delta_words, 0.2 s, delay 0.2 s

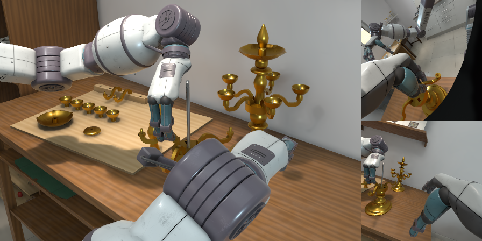R 96 386 566, 3 86 52, 65 -41 64, 119, tips 21 -14 152, 30 130 154, 6 130 155. L -44 450 901, 5 100 -3, 18 2 98, 3, tips 22 -45 153, 34 -68 155, 9 -68 154. Base. Camera 664, -1 42 91, 100 3 0

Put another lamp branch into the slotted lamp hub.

R right 0t500500500i500500500 L down 11 close 3t502486496i499507498m500507497 B500500500
